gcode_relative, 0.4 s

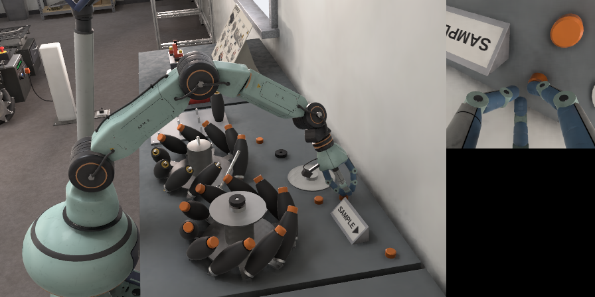R 674 -6 40, 41 -28 -87, 22 95 -21, 11, tips 0 -11 146, 16 9 150, -9 5 146. Base. Camera 273 -1148 895, 3 86 -51, 99 -8 -7

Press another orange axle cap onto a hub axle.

G91 G1 X-0.4 Y0.1 Z2.3 A0.0 B0.0 C0.0 S13.6
M100 (index) -4.2 -3.9 -1.9
